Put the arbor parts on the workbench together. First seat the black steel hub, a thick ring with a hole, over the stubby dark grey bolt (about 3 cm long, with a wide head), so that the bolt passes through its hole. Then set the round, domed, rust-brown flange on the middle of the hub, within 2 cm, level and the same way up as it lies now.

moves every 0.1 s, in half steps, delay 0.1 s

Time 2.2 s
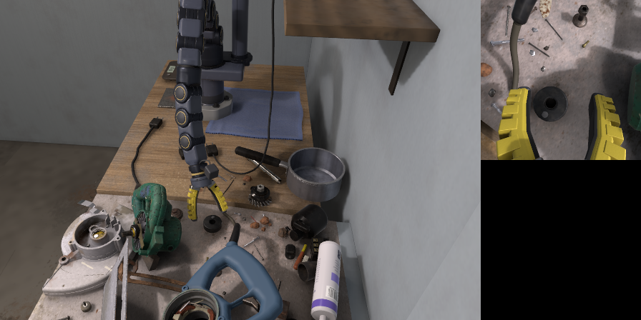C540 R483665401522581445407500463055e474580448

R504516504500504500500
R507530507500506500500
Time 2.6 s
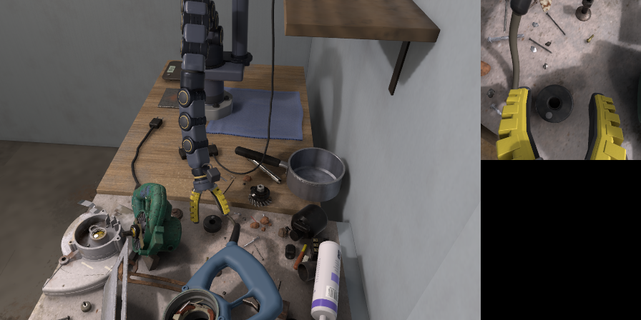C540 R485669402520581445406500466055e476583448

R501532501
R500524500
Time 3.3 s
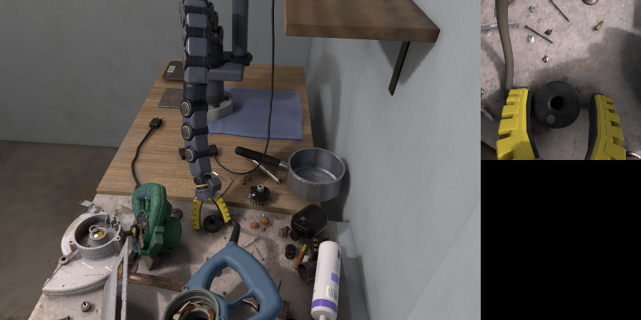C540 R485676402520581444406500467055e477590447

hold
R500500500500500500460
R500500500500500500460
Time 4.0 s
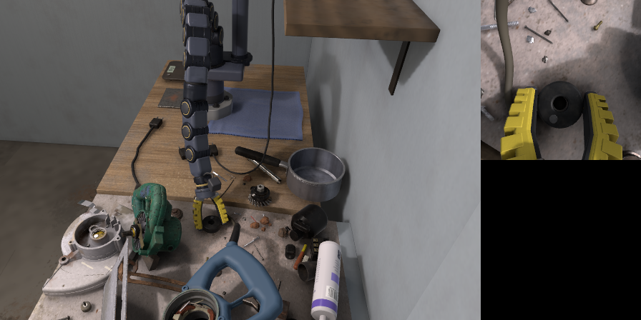C540 R485676402519581444406500467043e477590448

R504468483503490500490
R506474471500488500500
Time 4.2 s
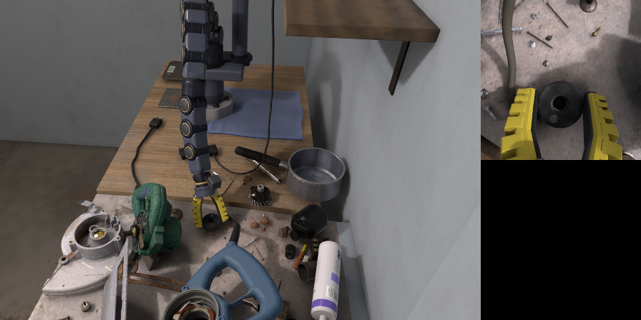C540 R485672401521581446407500464043e476587447

R507484456499488501500
R505494445497490505500
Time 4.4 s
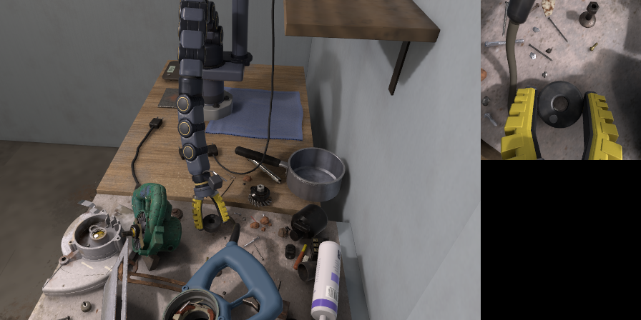C540 R486670397523581446408500460043e474585446

R503494441495492507500
R504492448497494503500
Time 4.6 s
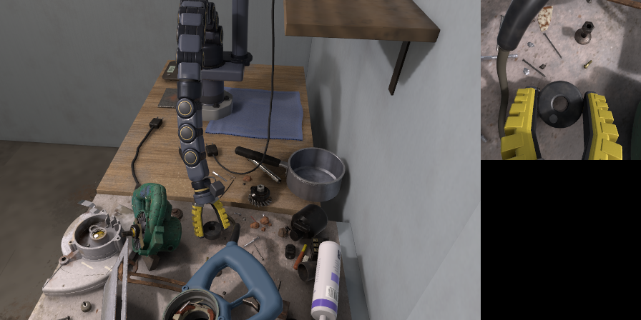C540 R486670391523581446410497457043e474587444

R502488458499494499500
R502486466500494497500
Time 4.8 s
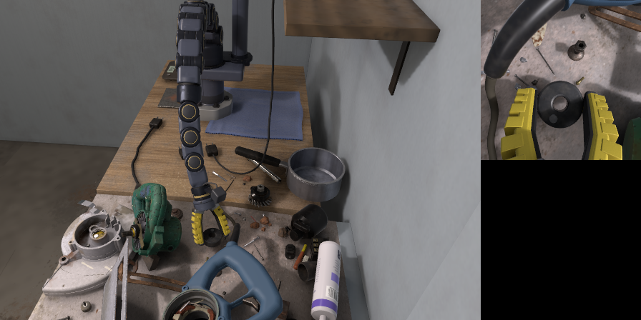C540 R487669386524581446410496456043e473589442

R499484474503494497500
R498486480503494497500
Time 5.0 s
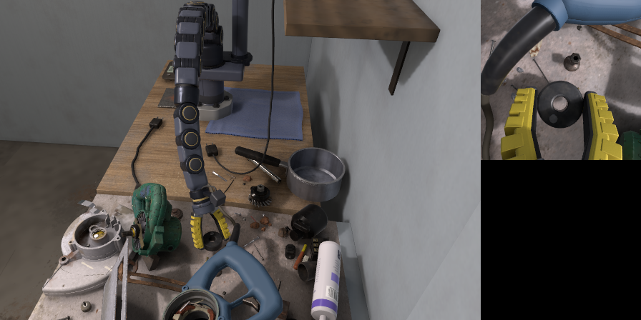C540 R487668383526580447411498454043e472590441

R499492490503494497500
hold
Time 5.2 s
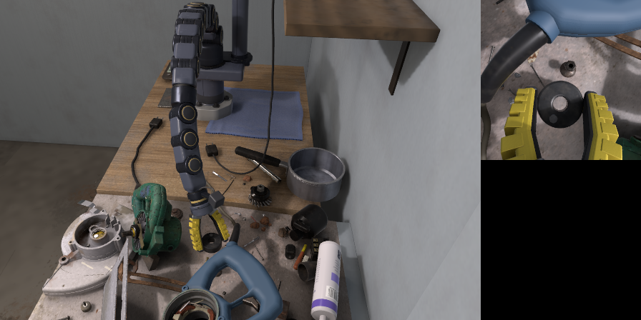C540 R487666380528581448413499451043e471590440

R497498500
hold
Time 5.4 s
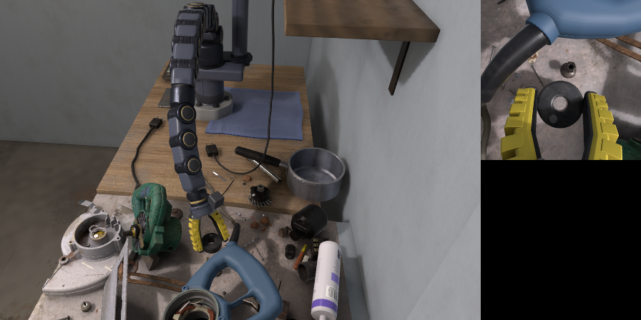C540 R487666380529581449413500450043e471590439

hold
R507500481500498500500
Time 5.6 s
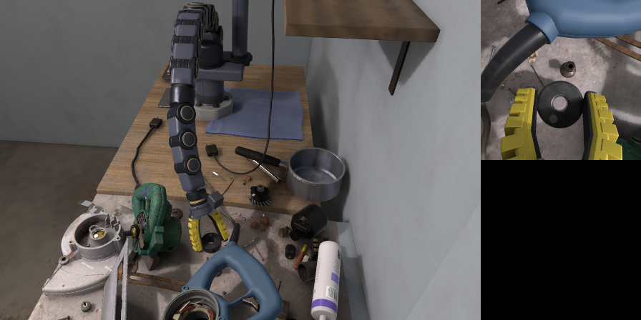C540 R486666380529581449413500450043e470590439

R511500461500496500500
R514502458500494500500
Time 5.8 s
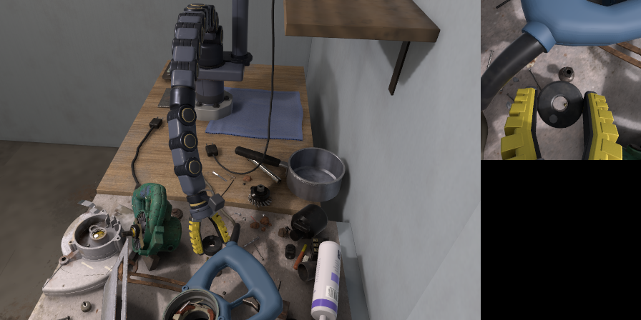C540 R487666377530581449414500449043e471591439

R511500461500494500500
R507506472500496500500
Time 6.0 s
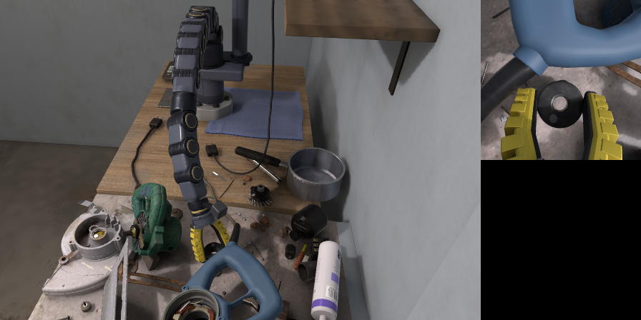C540 R488666373531581450415500448043e472595437

R504508480
R503510495500498500500
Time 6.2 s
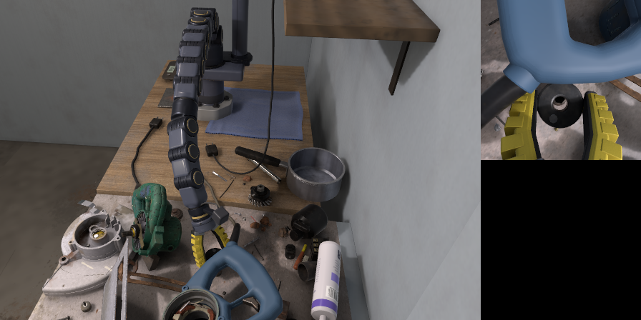C540 R489667369531581450416500446043e472599435

hold
hold
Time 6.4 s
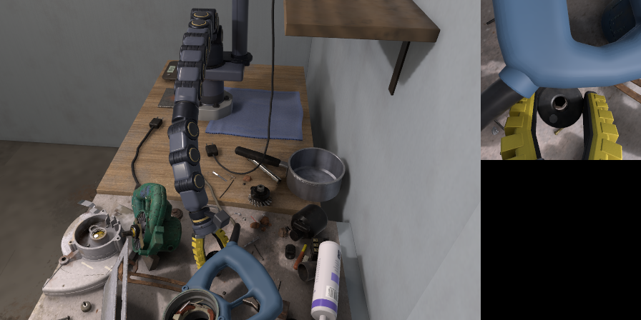C540 R490668369532581451416500446043e473601435

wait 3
R500498497
R501502499
